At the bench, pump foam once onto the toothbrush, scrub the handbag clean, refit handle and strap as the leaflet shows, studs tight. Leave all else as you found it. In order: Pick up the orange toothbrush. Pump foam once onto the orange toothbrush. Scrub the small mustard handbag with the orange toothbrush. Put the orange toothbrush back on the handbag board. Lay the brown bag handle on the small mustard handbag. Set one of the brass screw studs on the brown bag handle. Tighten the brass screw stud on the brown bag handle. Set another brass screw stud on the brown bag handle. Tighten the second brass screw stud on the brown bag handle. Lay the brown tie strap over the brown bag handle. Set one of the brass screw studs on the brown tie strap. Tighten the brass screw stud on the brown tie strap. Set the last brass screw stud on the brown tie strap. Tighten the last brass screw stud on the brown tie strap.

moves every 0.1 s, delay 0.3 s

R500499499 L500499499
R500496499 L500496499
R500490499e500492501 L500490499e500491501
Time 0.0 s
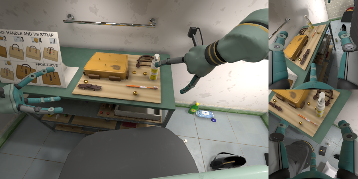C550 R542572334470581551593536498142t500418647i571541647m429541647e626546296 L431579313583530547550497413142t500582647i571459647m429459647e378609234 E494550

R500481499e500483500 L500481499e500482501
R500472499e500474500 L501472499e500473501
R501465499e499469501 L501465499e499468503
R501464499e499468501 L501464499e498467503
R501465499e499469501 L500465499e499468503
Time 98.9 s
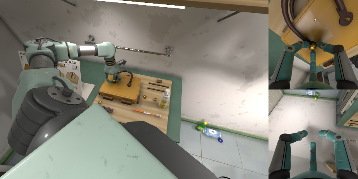C553 R629567267531579553424487564037t500473647i523513646m477513646e629556178 L464650386500600500589500454027t500522647i519489647m482489646e409569348 E542553

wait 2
Lt500495500i495502500m504503500
hold
Lt500495500i495503500
L500499499500504500500t500495500i500500499
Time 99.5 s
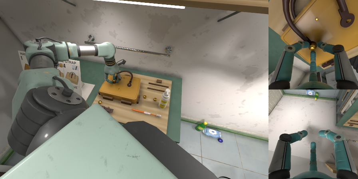C553 R629567267531579553424487564037t500473647i523513646m477513646e629556178 L464650386500600500590500456027t500522647i519489647m482489646e409569347 E542553

L500499499500524500500t500497500m500500499
L500499498500548500500t500497498i493504497m505503498
L500499499500568500500t500495496i488507495m510505495
L499499499500577500500t500496497i490506496m509504496
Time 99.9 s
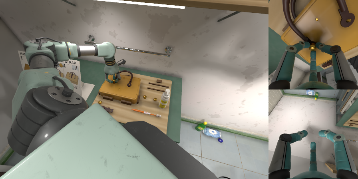C553 R629567267531579553424487564037t500473647i523513646m477513646e629556178 L464650386500600500589500455020t500516647i517490647m484491647e409569347 E542553

L500498498500580500500t500495498i491506496m510503496
L500498498500581500500t500494498i491506496m511504496
L500498498500582500500t500493497i490506495m512504495
L500498499500582500500
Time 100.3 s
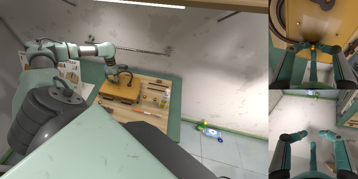C553 R629567267531579553424487564037t500473647i523513646m477513646e629556178 L464651386500600500530500405018t500516646i515491647m484492646e409569347 E542553

L500498499500581500500
L500498499500581500500m512504495
L501498499500581500500
L501498499500581500500
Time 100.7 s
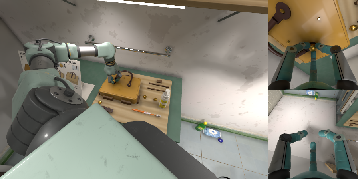C553 R629567267531579553424487564037t500473647i523513646m477513646e629556178 L464651386499600500455500411018t500515646i515491647m484492647e409570347 E542553

L501498498500581500500
L501498498500581500500
L501498498500581500500m512503495
L501498498500581500500
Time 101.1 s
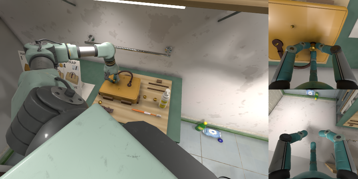C553 R629567267531579553424487564037t500473647i523513646m477513646e629556178 L463651386500600500402500478018t500516646i515491647m484492647e409570347 E542553

L501498498500581500500
L501498498500581500500
L501498498500581500500i490505496m513502495
L501498498500581500500
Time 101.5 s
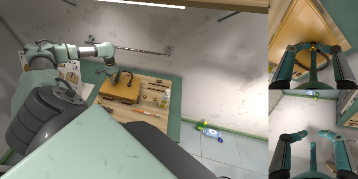C553 R629567267531579553424487564037t500473647i523513646m477513646e629556177 L463651386500600501421500561018t500516646i515492647m484492647e409571346 E542553

L501498498500581500500
L500498497500582500500
L500498498500582500500
L500498498500577500500
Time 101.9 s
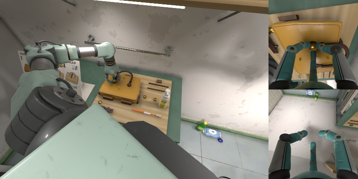C553 R629567267531579553424487564037t500473647i523513646m477513646e629556177 L464651386501600500507500600018t500516646i516492647m486492646e409572346 E542553

L500498498500557500500i488504495m511504495
hold
L499498498501513500500
Lt500496498i491502496m508503496
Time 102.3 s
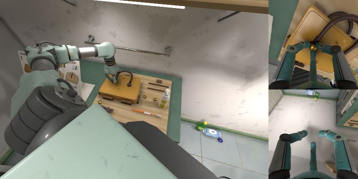C553 R629567267531579553424487564037t500473647i523513646m477513646e629556177 L464651386500600499579500562018t500516646i516492647m486491646e409573346 E542553

hold
L499498499500500500500i490503496
Li491502496
L500498499t500495498
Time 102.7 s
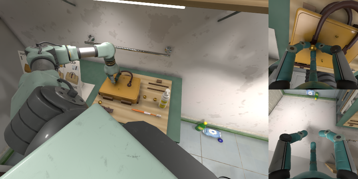C553 R629567267531579553424487564037t500473647i523513646m477513646e629556177 L464651386500600500585500552018t500516646i516492647m485492646e409573346 E542553

hold
Lt500498499i496501498m504501498
Lt500501500i500501500m500501500
L499497498500496500500t500502500i501499500m499499500
L499494498500488500500t500503500i502499500m498499500
L499493499500473500500t500503500i502498500m498498500
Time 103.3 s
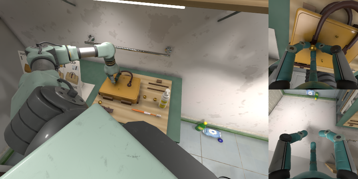C553 R629567267531579553424487564037t500473647i523513646m477513646e629556178 L464651386500600500585500552018t500516646i516491647m485492646e409573346 E542553

L500494499500454500500
L500496499500438500500
L500498499500428500500m499499500
L499498499500424500500
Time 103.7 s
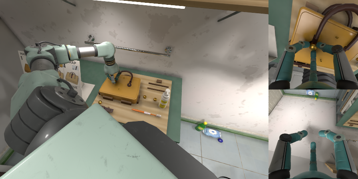C553 R629567267531579553424487564037t500473647i523513646m477513646e629556178 L464650386500600500579500561024t500520646i518491647m483491647e408572346 E542553

L499499499500423500500i499500499
L499498499500423500500
L500498499500423500500t500501500
L500498499500423500500
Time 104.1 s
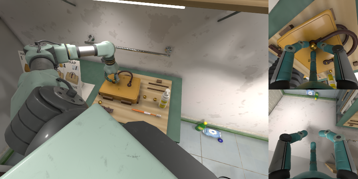C553 R629567267531579553424487564037t500473647i523513646m477513646e629556178 L464649386500600500510500599026t500521646i519490647m482490647e408571346 E542553

L500499498500424500500
L499499498500424500500
L499499498500424500500
L499499498500423500500
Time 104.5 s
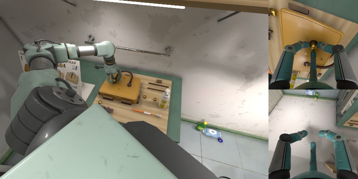C553 R629567267531579553424487564037t500473647i523513646m477513646e629556178 L464649386500600500433500574026t500522646i518490646m482489647e408570346 E542553

L500498499500423500500
L500498499500423500500
L500498499500423500500
L500499499500423500500
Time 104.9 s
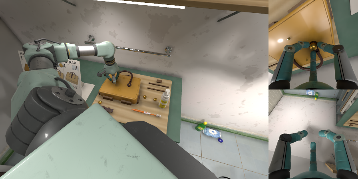C553 R629567267531579553424487564037t500473647i523513646m477513646e629556178 L464649386500600500400500501026t500522646i518490646m482489647e408570347 E542553

L500499499500423500500
L500498499500423500500
L500499499500423500500
L500498499500423500500
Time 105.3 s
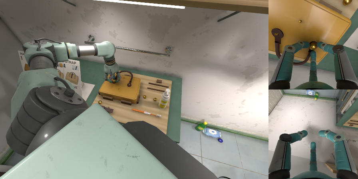C553 R629567267531579553424487564037t500473647i523513646m477513646e629556178 L464649386499600500432500426026t500522646i518490646m482489647e409569347 E542553

L500499499500423500500
L500498499500423500500
L500499499500424500500
L500500499501432500500
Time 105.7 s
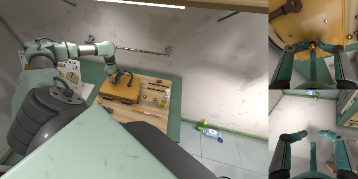C553 R629567267531579553424487564037t500473647i523513646m477513646e629556178 L464649386500600499509499400026t500522646i518490646m482489647e409569347 E542553

L500503499501447500500
L500503499501465500500
L500502499500481500500
hold
